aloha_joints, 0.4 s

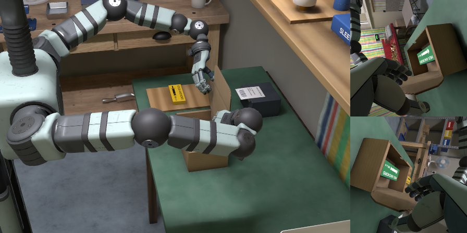R joints 109 20 18 45 -70 -59 -96, 611 -119 1011, 48 47 -74, -70 71 0, 55, tips 13 5 105, 18 73 106, 3 73 105, -10 74 102. L joints 114 30 42 64 -9 -66 -144, 611 125 1009, 48 -47 -74, 70 71 0, 55, tips 13 -6 105, 17 -73 105, 3 -74 105, -11 -74 102. Torso joints 702. Base. Camera 244 -1127 1835, 16 79 -59, 98 -19 0
[1.996, 0.531, 0.733, 1.122, -0.152, -1.151, -2.520, 0.69, 0.013, -0.006, 0.105, 0.017, -0.073, 0.105, 0.003, -0.074, 0.105, -0.011, -0.074, 0.102, 1.902, 0.343, 0.315, 0.786, -1.216, -1.034, -1.682, 0.68, 0.013, 0.005, 0.105, 0.018, 0.073, 0.106, 0.003, 0.073, 0.105, -0.010, 0.074, 0.102, 0.702, 0.000, 0.000, 0.000]

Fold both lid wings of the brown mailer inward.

[2.119, 0.618, 0.699, 1.410, -0.065, -0.794, -2.394, 0.69, 0.012, -0.005, 0.105, 0.017, -0.073, 0.105, 0.003, -0.074, 0.105, -0.011, -0.073, 0.102, 2.184, 0.236, -0.031, 1.242, -1.081, -0.577, -1.748, 0.69, 0.013, 0.005, 0.105, 0.018, 0.073, 0.106, 0.003, 0.073, 0.105, -0.010, 0.074, 0.102, 0.703, 0.000, 0.000, 0.000]
